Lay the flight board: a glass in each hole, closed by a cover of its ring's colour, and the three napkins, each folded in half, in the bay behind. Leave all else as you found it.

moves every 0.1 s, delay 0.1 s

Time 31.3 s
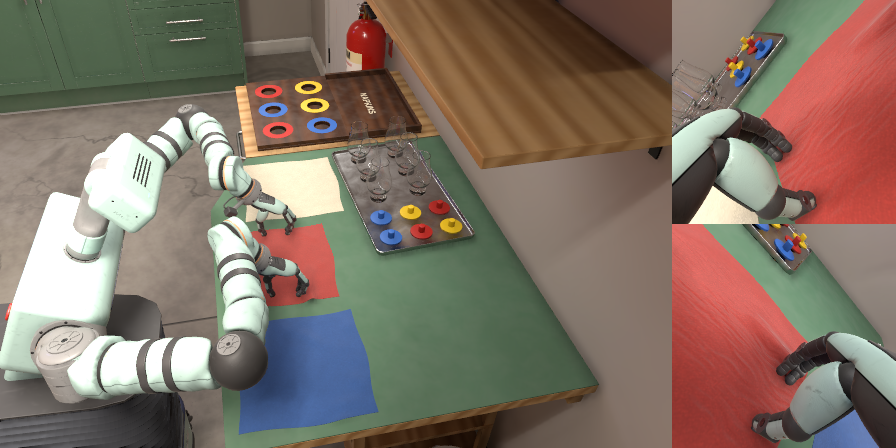C540 R471727468500600500599500516044t513512604i518568605m503568605e459682390 L462727517500600500401500484044t512489604i518433606m503432605e405688580

Ri500498500 Lm500497501
R500500500
R500501500 Li500499500m500498501
R500501500t500502500i500499500m501500500 L500501500t501497500i500504499m500501500
R500501500t500509499i500494499m500497499 Lt501489499i500508498m500504499
R500501500501500500500t500503500i500498500m500499500 Lt501482498i500513498m500506499
Rt501510499i500493500m500496500 Lt501484497i500511498m500506499
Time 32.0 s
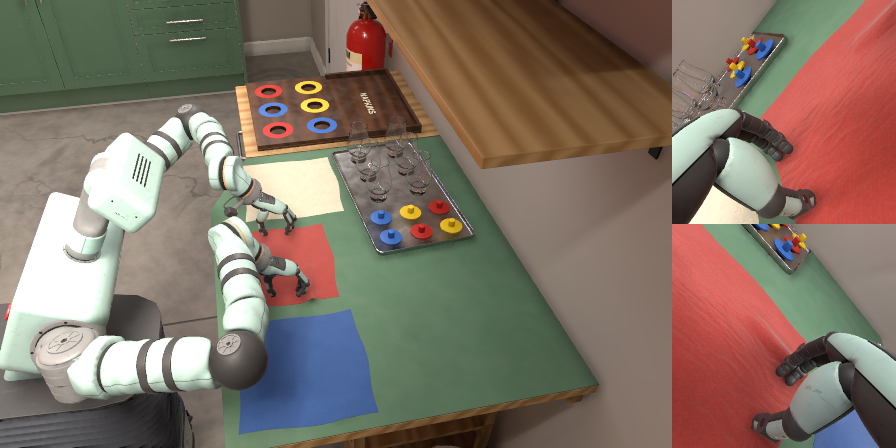C540 R471728468500600500599500515039t513514604i518566605m503566605e459683390 L462728517500600500401500484035t513483604i518439605m503433605e405688581

Rt501517497i500489498m500495499 L499500499t500492499i500506500m500506500
Rt501518496i500488498m500494499 Lt500499500m500506500
Rt501514497i500488498m500494499 Lt500504501i500498501m500504500
Rt500504499i500494499 Lt499509502i500493501m500502500
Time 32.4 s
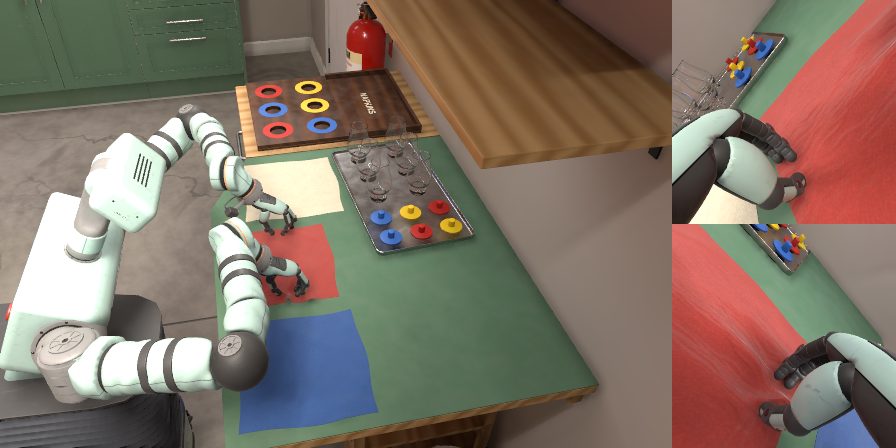C540 R471728468500600501599500515018t513529602i518559604m503561604e459683390 L463728517500600500401500484019t513473602i518446604m503436605e405688580

Rt500497501i500497500m500498500 Lt499511502i500491501m500501500
Rt499495502m500499501 Lt499509502i500492501
Rt499495502i500499501 Lt500507501i500493501
Rt500496502 Lt500507500i500494500
